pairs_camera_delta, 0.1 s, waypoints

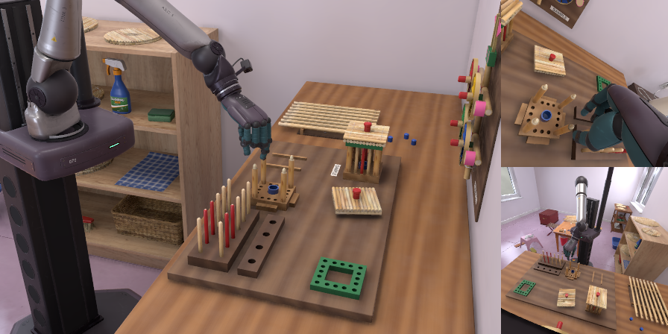R 10 -36 1241, 2 91 41, 79 24 -57, 15, tips 14 26 126, 16 70 127, 6 42 82, -10 40 68, -21 38 61. Base. Camera 684, 0 -89 -45

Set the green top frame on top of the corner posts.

position x=+0 y=+1 z=+0 rotation rx=-0.2 ry=+0.1 rz=-0.3 grip=+69 thumb thumb_x=+1 thumb_y=-35 thumb_z=-3 index index_x=+3 index_y=+31 index_z=-2 middle middle_x=-2 middle_y=+49 middle_z=+43 ring ring_x=-3 ring_y=+42 ring_z=+52 little little_x=-3 little_y=+24 little_z=+43 | base forward=+0 left=+0 turn_left=+0.0
